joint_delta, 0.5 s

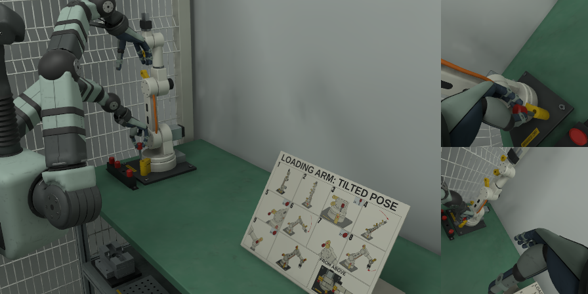R joints 169 -17 33 53 51 -72 -15, 468 13 1362, 0 0 -100, 100 0 0, 81, tips 13 -10 103, 18 89 104, 3 90 105, -11 90 102. L joints 125 -7 -30 71 -40 -13 7, 662 227 999, -1 1 -100, -97 25 1, 14, tips 13 -25 104, 20 -50 105, 5 -54 105, -9 -36 47. Torso joints 720. Base. Camera -455 -1053 1657, 72 58 -37, 62 -78 -1

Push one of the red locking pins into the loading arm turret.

L489504505476506492508486t501492498i499504498m500505498r500500501 B500500500
